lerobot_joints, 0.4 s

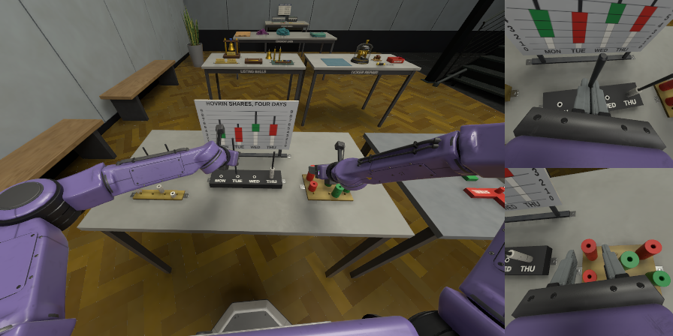R joints 148 29 1 119 10 22 130, 584 -310 107, 74 3 -67, 3 -100 0, 48. L joints 95 34 82 101 33 61 46, 634 29 160, 72 -29 -63, -37 -93 0, 6. Torso joints 711. Base. Head -4 46. Camera 130 -5 608, 69 -5 -72, -8 -100 0
{"right_j1.pos": 148.1, "right_j2.pos": 29.4, "right_j3.pos": 1.3, "right_j4.pos": 118.5, "right_j5.pos": 9.8, "right_j6.pos": 22.5, "right_j7.pos": 129.7, "right_grip.pos": 51, "left_j1.pos": 94.9, "left_j2.pos": 33.7, "left_j3.pos": 82.0, "left_j4.pos": 101.2, "left_j5.pos": 32.5, "left_j6.pos": 61.5, "left_j7.pos": 46.1, "left_grip.pos": 7, "t1.pos": 711.4, "forward.pos": 0.0, "left.pos": 0.0, "turn_left.pos": 0.0, "pan.pos": -4.4, "tilt.pos": 46.1}

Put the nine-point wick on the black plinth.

{"right_j1.pos": 147.6, "right_j2.pos": 29.5, "right_j3.pos": 1.6, "right_j4.pos": 118.5, "right_j5.pos": 9.4, "right_j6.pos": 22.9, "right_j7.pos": 129.6, "right_grip.pos": 51, "left_j1.pos": 92.9, "left_j2.pos": 20.7, "left_j3.pos": 82.8, "left_j4.pos": 94.2, "left_j5.pos": 27.5, "left_j6.pos": 66.3, "left_j7.pos": 50.4, "left_grip.pos": 0, "t1.pos": 714.3, "forward.pos": 0.0, "left.pos": 0.0, "turn_left.pos": 0.0, "pan.pos": -4.3, "tilt.pos": 46.1}
